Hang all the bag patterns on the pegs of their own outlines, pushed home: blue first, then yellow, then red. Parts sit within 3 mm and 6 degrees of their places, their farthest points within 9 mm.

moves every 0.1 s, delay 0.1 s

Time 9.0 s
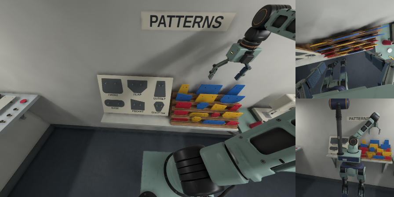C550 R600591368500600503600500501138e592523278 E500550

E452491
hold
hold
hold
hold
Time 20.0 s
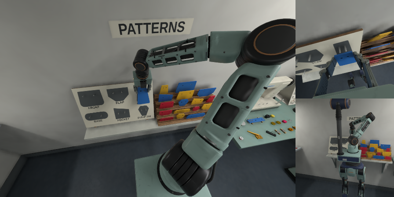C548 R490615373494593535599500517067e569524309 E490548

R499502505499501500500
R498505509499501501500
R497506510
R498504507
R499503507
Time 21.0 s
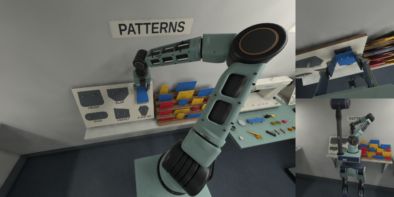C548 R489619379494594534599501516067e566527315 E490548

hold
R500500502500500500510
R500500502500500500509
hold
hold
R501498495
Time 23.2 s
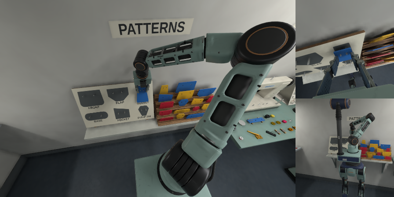C548 R489618377494594534599501516047e567526313 E490548

R497507517
R498505512
R499503506
hold
R499502506501500500497
R499502506501500500496
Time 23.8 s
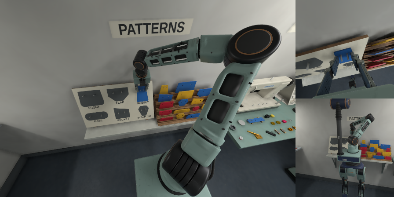C548 R488620381494594534599501516047e566528317 E490548

R499502506501500500509
R499503507
hold
hold
R501500500501500500504
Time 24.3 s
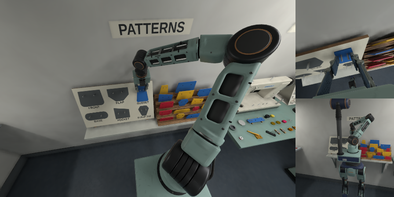C548 R488620381494594534599500516046e566528317 E490548

R503496492e506497491
R506491480
R510486470500498500467
R513486468499495499500
R516489472498492498500e523500478
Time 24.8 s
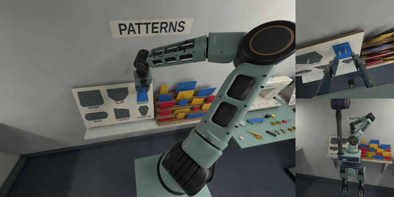C548 R492615371493594534598500518046e572523306 E490548

R519491477498490497500e526507482
R523493480498488497500
R529495482497485497500
R536497484497483496500
R542499486497483496500
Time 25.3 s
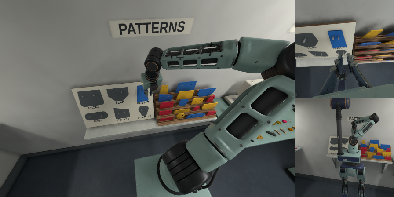C548 R505611359491595530591496540017e589531295 E490548

R547502489496482495500e537531478
R550504493496482495500e534534479
R552507497497482495500e530533477
R552508498497482496500e524531478
R553510500497482496500e520529479
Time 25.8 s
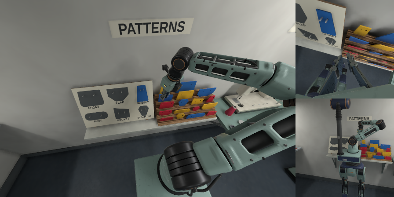C548 R531613355489597522572492569017e607549281 E490548

R554513502497483495500e516527482
R553514504497483495500e513525486
R551515505497484495500e511524489
R552518506498484495500
R551520506498483495500
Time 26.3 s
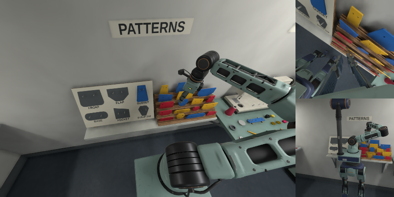C548 R560620356490599514546492589017e614563273 E490548

R550521507497483495500
R548524508497483495500e505519500
R546527509498482495500e505521501
R543530508498482495500e503518504
R539531508498483495500e502516506
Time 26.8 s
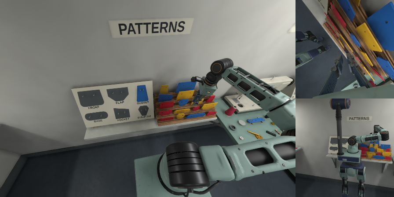C548 R586633360494600507514494599017e617574272 E490548

R530529507498485496500e502515505
R522527506499488496500
R518531505499490496500
R515535505499491497500e501516504
R511536504500494498500e501518503
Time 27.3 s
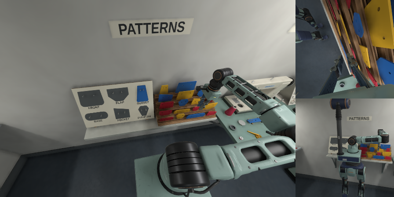C548 R600650363499600502489498599017e617582275 E490548

R507533502e501516500
R503523501e502512502
R501514501e500508502
R501508500e500506501
R500505500500500500500e500503500
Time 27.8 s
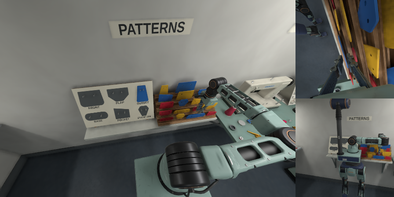C548 R603664364500600502485498599017e618588275 E490548

hold
hold
hold
hold
R499505498500499500500
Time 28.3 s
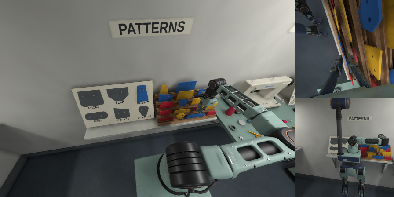C548 R603664364500600502485498599017e618588276 E490548

R499510497501499501500
R499515498
R499516500
R499514501e501510503
R500511500
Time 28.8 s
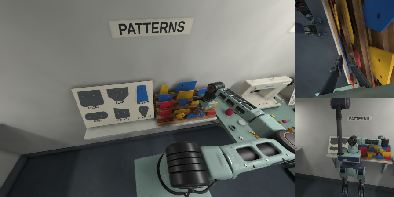C548 R602670363500600503484497599017e618591275 E490548

R500507500
hold
hold
R500500500500500500489
hold
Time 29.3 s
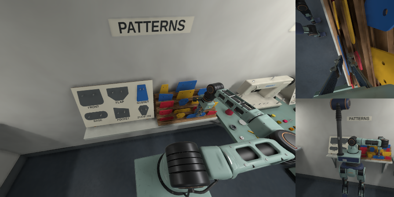C548 R602672363500600503484497599017e618592275 E490548

hold
hold
hold
hold
R500493501
R500484500
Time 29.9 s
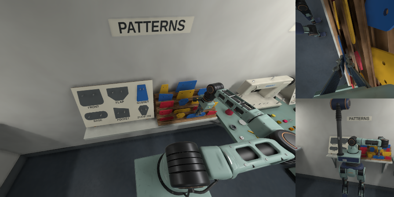C548 R602671363500600503484497599004e618591275 E490548

R497472498
R493464495
R483460491e500479494
R472460486e500481493
R462465484499500500500e499481496
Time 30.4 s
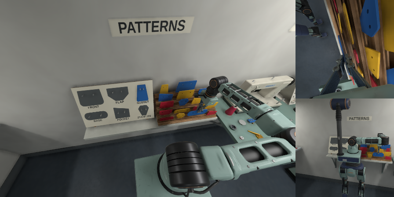C548 R597655360500600503484497599004e618582272 E490548

R455474483e498483500
R451479483e497485505
R449483484e497486508
R448486485499500500500e496487514
R447489484e495488518
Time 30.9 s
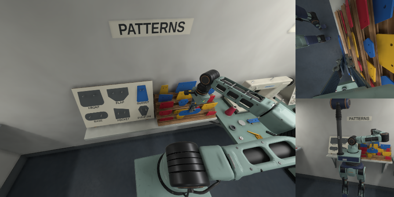C548 R572642351500600503484497599004e616573275 E490548

R446491485e494489522
R446492485499500501500e492489527
R446493486e489488532
R445494486e486487535
R446496487e482486538
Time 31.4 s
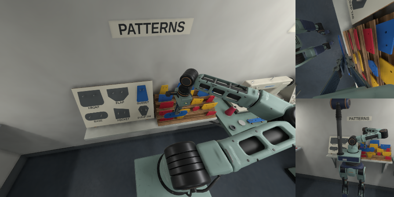C548 R542638343501600502484498599004e611566290 E490548

R446496487499499501500e477486542
R444496487e473486545
R445497488499500501500e468486545
R445498488e463486544
R446499489e459487542
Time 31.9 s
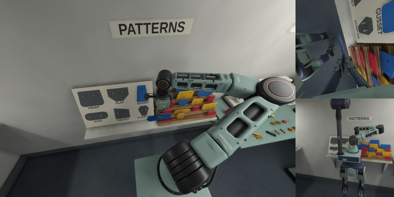C548 R513636336501600501484500599004e594557314 E490548

R444499489e454487541
R444499490e450489538
R444500490e447491534
R445500490e445493530
R445501491499500501500e444495525
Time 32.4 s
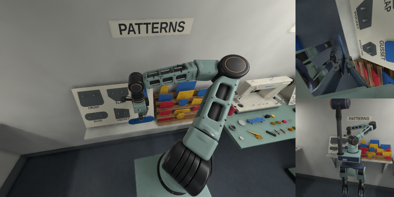C548 R483635330501600500484500599004e565550334 E490548

R444501492e443497521
R445502492e444500517
R445502493e444502513
R444503494e444505510
R445504495e446507506
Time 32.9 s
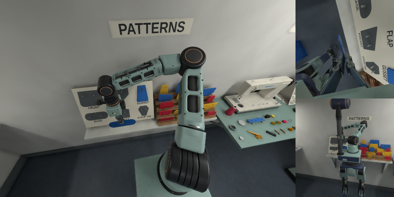C548 R452636325502600499484501599004e533550343 E490548

R445506497499500501500e447510503
R445507500e448513500
R444508504e449515498
R446510508e453517496
R449513516500500501500e456520494
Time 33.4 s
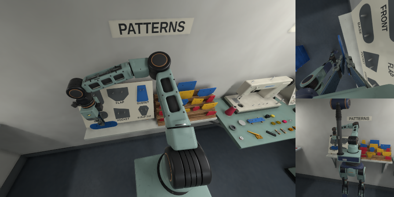C548 R421640325502600498484503599004e503558343 E490548

R455516522e463522494
R466516527
R478515528
R490511523
R496506516
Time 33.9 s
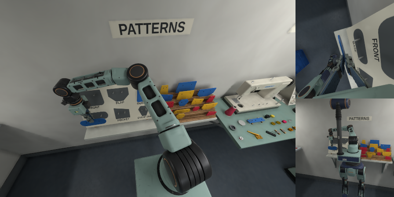C548 R402648336502600497484503599004e488567340 E490548

R499503510
R500502506
R500501503
hold
hold
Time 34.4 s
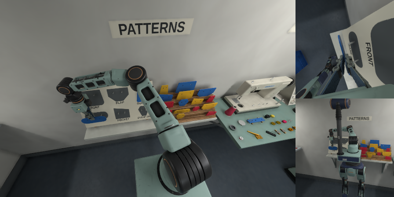C548 R402650340501600498484502599004e488568340 E490548

R499504506
R498507512499500501500
R498507512
R499504509
R499502505e499506501
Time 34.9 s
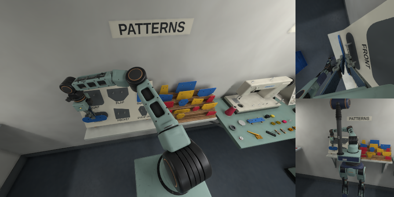C548 R401652344500600497484503599004e488570341 E490548

hold
hold
hold
R500500500
hold
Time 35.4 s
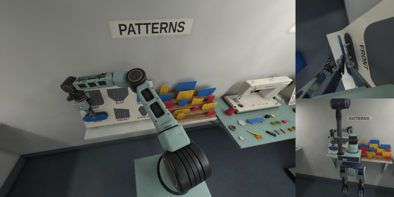C548 R401653345500600497484503599004e488572341 E490548

hold
R500499499
R500499500
R500501504
R499503506
R499503506
R499501505501500500504
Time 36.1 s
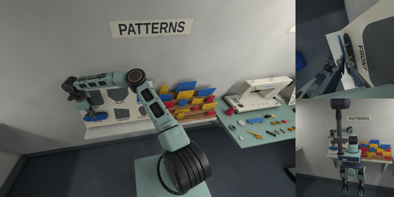C548 R401654347500600497484503599004e488572341 E490548

hold
R499501504
R499504507
R499504507
hold
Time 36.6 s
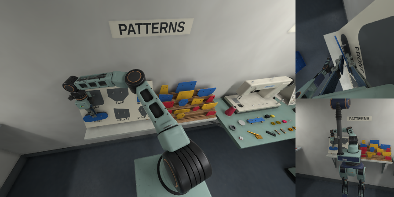C548 R400654350500600497484503599010e487573341 E490548

hold
hold
R500497501500500500503
R500493501
R500489500
R501488498501500500500
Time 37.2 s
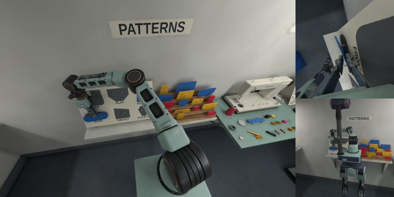C548 R400652350500600497484503599013e487572340 E490548

R501490494505500500500
R501495488510500501487
R498503483514500502500e503486497
R495509483515500503500
R489515489513500503500
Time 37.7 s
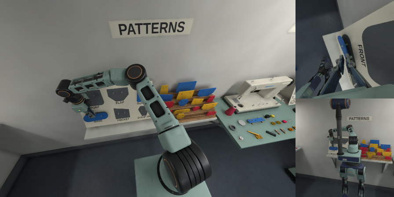C548 R399651343497599517484483597000e487565339 E490548

R487519498511500502500
R490516507507500502500
R495510512
R498506515
R498506515
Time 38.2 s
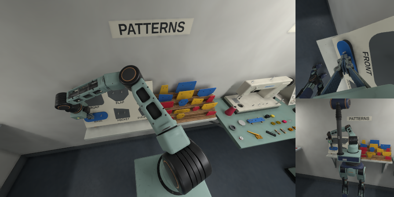C548 R395658346495596527485472595000e483566337 E490548

R499505510
R499503507
hold
hold
R500500500e501502501
R502496492
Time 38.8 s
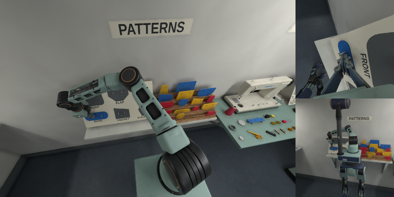C548 R395659348495596526485473595000e483567337 E490548

R506489479
R511482469500500500518
R522478468499500499500e515479501
R533476472498500499500e525476504
R543476481497500499500e535475507
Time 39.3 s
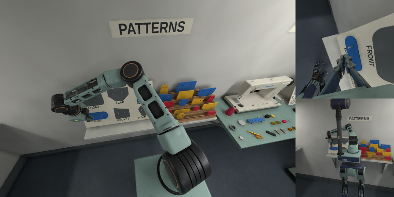C548 R402650335495596526485473595014e490557337 E490548

R549477490497500499500e543477508
R552479498496500499500e549479507
R553481503e552480504
R554482506497501498500e553483502
R553483508497501498500e553486499
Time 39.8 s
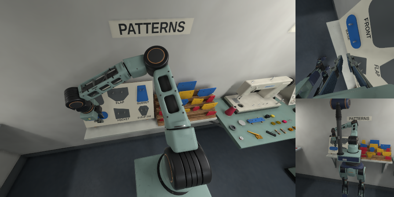C548 R429638332495597522484477596018e517545340 E490548

R552484510497500498500e556488496
R552485511e557491493
R553485512498500499500e557494490
R553485514498500499500e558496487
R552486514498500499500e556500484
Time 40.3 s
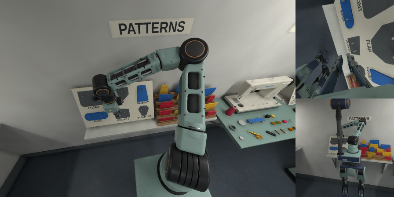C548 R458630338496598519484481597018e549541335 E490548

R552487514498500499500e554503480
R553487515498500498500e553506478
R553488516e550508476
R552489516498501499500e547510474
R551488516e543511472
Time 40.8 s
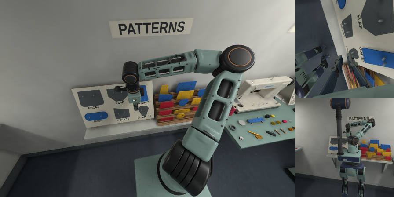C548 R486623346496599516484484597018e578545322 E490548

R552488517499500499500e539512471
R551489517499500499500e534512471
R551490517498500499500e530512472
R551490518e526512473
R551490518499500499500e522512475
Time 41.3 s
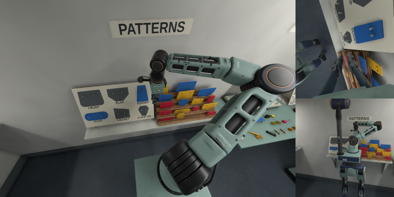C548 R515617355496599513484487598018e598552306 E490548

R551491518e518511477
R552491519499500498500e515509479
R551491519e512508483
R551492519499501499500e510507485
R551493519499501499500e508506488
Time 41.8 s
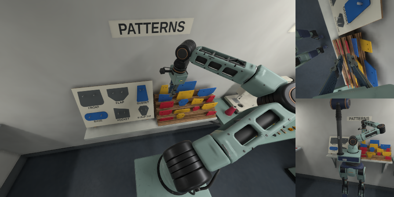C548 R543611365497599511484488598018e606558295 E490548

R551493520499500499500e506506491
R551493520e504505494
R551494520499500499500e500496495
R550496520e497489497
R550496521e497493501
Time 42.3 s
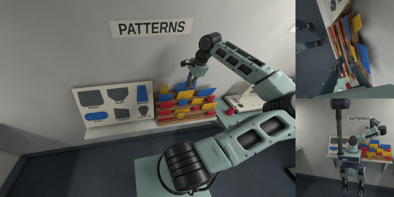C548 R571608376497600508484491598018e608558292 E490548

R552497521500500499500e498501507
R551499521499500499500e497505512
R550502523e495505517
R549506523499500498500e493506520
R549509523e492508523
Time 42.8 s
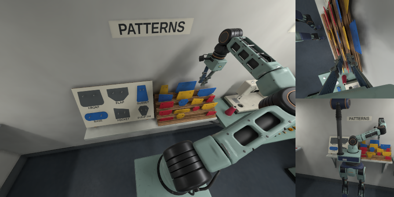C548 R599608387497600506484493598018e605561299 E490548

R547516522e492511524
R542524520500501499500e491514524
R530529516e494515519
R517530512500500498500e497514511
R508524507e501513504
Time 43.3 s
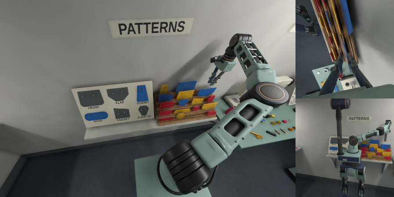C548 R621619396497600505484495599018e602568310 E490548

R502515503e503509499
R500508502e502503498
R499505501
hold
R500501500
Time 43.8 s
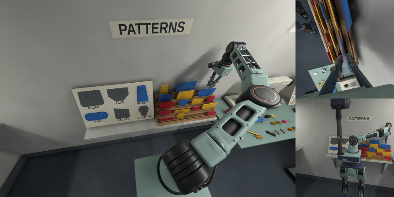C548 R622626398499600505484495599018e602571310 E490548

hold
hold
R500504501499500500500
R500509501
R500514502499500500500
R501515501
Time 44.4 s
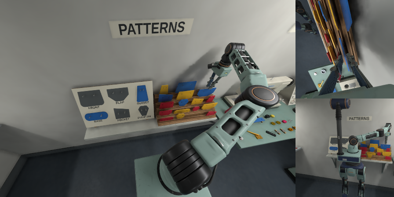C548 R622629398499600504484496599018e602572311 E490548

R500514501
R500511500
R500507500
hold
hold
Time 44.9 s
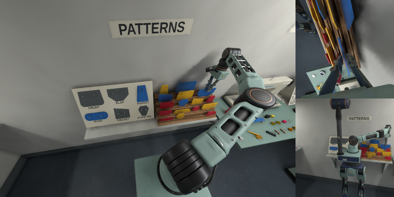C548 R622635398499600504484496599018e603574311 E490548

R500500500500500500489
hold
hold
hold
hold
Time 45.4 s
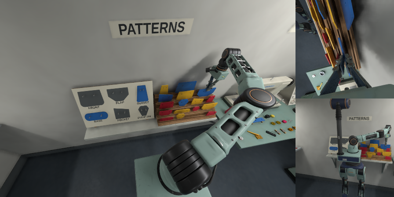C548 R623635398499600503484497599005e603574311 E490548

hold
R500493501500500500497
R499485500
R497474499e497490500
R493466497e497486498
R484460493e499481493
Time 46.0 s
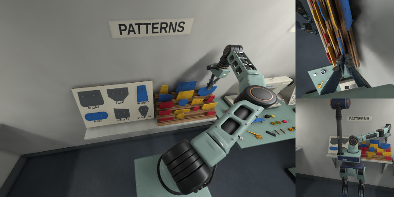C548 R622626398499600503484496599004e601570311 E490548

R474459489e501477488
R465464485e501471483
R460472483499500500500e500472481
R455478482
R453482482499500500500e497474483
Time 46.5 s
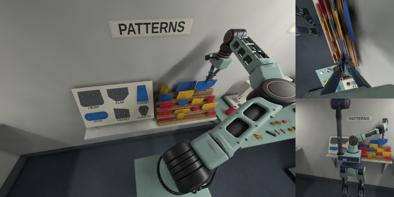C548 R604607391500600503484497599003e602556302 E490548

R452486481e495473485
R451488480499500501500e496480487
R450490481e496485491
R451492481499500501500e495487495
R449493481e494488497
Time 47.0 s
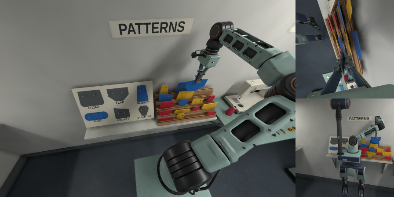C548 R578600381500600503484497599003e599545295 E490548

R449494482499500501500e493488499
R449496482e491488502
R449496483499500501500e490488504
R449497483e488489506
R448497483499500501500e487489508
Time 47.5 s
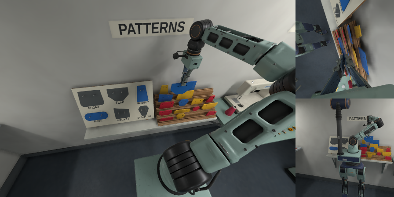C548 R550598371500600502484498599003e594538295 E490548

R449498483
R449499484
R449500485499500501500
R449500485e479490516
R449501486e478491518
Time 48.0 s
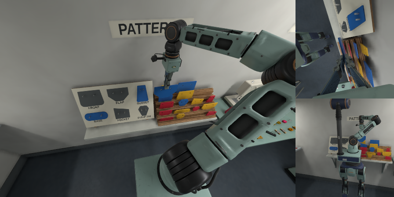C548 R522597362500600500484500599003e584530301 E490548

R448501486e474490518
R448502487e471490518
R448503487499500500500e469491519
R448504489e466493520
R448504491e465495520
